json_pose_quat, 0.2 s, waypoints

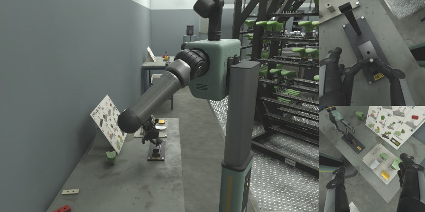R 497 -285 332, 13 61 -78, 98 -20 1, 126, tips 0 -75 145, 23 74 147, 0 74 147, -23 74 147. L 349 89 76, 6 -53 -85, -100 0 -7, 3, tips 0 11 145, 23 -78 146, 0 -9 146, -23 -78 146. Base. Camera -428 1234 773, 52 -79 -32, -84 -54 -1
{"right": {"position": [0.497, -0.285, 0.332], "rotation": [0.205, -0.732, -0.597, -0.257], "gripper": 0.126, "thumb": [0.000, -0.075, 0.145], "index": [0.023, 0.074, 0.147], "middle": [0.000, 0.074, 0.147], "ring": [-0.023, 0.074, 0.147]}, "left": {"position": [0.349, 0.089, 0.076], "rotation": [0.169, 0.674, -0.685, 0.219], "gripper": 0.003, "thumb": [0.000, 0.011, 0.145], "index": [0.023, -0.078, 0.146], "middle": [0.000, -0.009, 0.146], "ring": [-0.023, -0.078, 0.146]}, "base": [0.000, 0.000, 0.000]}

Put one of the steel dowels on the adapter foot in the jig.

{"right": {"position": [0.498, -0.285, 0.331]}, "left": {"position": [0.349, 0.088, 0.074], "gripper": 0.000, "thumb": [0.000, 0.000, 0.140], "index": [0.023, -0.077, 0.146], "middle": [0.000, 0.007, 0.138], "ring": [-0.023, -0.077, 0.146]}}
